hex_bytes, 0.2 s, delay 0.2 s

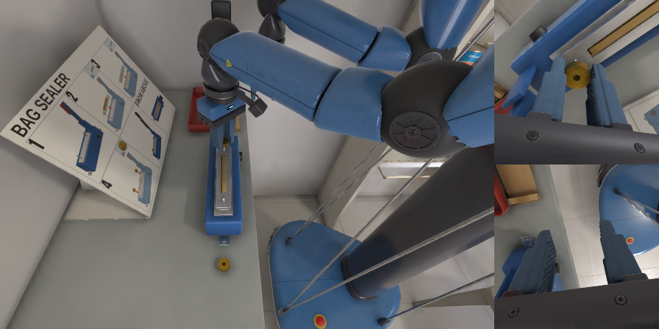R 66 372 583, 0 100 0, 100 0 6, 46. L -36 398 418, 0 100 -1, -70 0 -71, 25. Base. Camera 518, 4 76 65, 100 -5 0

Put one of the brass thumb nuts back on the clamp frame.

8008008008008008008307FB8047FE800800800FFF800800800
